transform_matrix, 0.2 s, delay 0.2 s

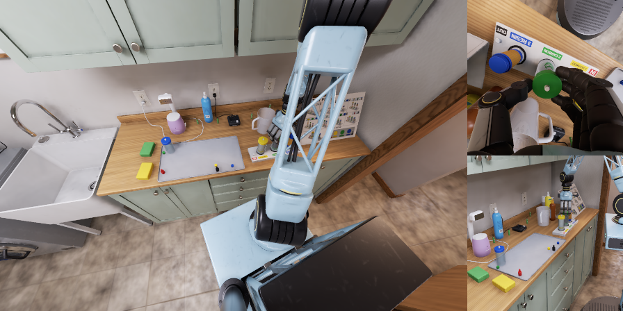R 474 -335 1044, 0 0 -100, -16 99 0, 50, tips 0 -34 175, 30 27 177, 0 39 178, -30 24 175. Camera 7 173 1733, 53 -24 -81, -41 -91 0
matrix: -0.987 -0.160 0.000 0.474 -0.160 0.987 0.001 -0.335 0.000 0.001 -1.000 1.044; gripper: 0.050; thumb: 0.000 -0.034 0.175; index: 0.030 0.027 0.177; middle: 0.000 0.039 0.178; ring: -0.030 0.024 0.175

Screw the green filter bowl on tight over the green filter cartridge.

matrix: -0.804 0.594 -0.002 0.468 0.594 0.804 -0.003 -0.333 0.000 -0.003 -1.000 1.045; gripper: 0.035; thumb: 0.000 -0.016 0.170; index: 0.030 0.022 0.175; middle: 0.000 0.021 0.175; ring: -0.030 0.022 0.175
